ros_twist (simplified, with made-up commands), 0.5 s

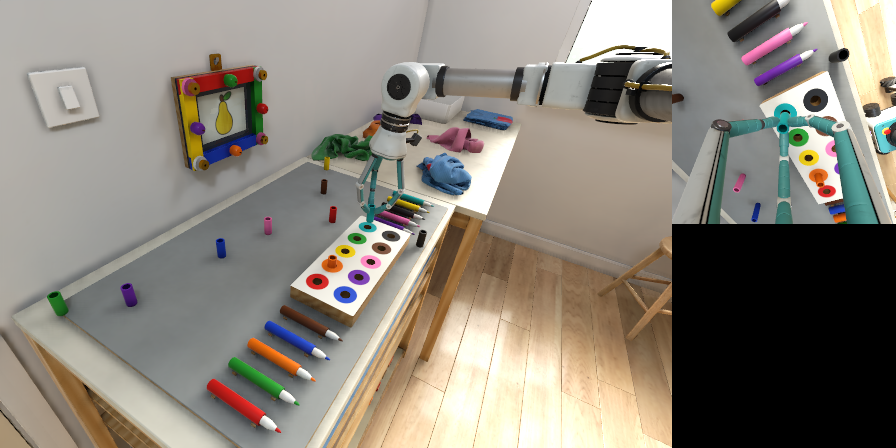R 490 -538 100, 8 2 -100, -55 83 -2, 13, tips 0 -14 198, 11 7 198, -11 6 198. Base. Camera 240 153 529, 37 -75 -56, -86 -50 9

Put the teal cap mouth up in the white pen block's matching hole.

twist: {linear: {x: 0.003, y: 0.007, z: -0.031}, angular: {x: 0.00, y: -0.09, z: 0.00}}
gripper: {position: 0.000}
thumb: {thumb_x: 0.000, thumb_y: 0.000, thumb_z: 0.000}
index: {index_x: 0.000, index_y: 0.000, index_z: 0.000}
middle: {middle_x: 0.000, middle_y: 0.000, middle_z: 0.000}
cmd_vel: {linear: {x: 0.000, y: 0.000}, angular: {z: 0.000}}
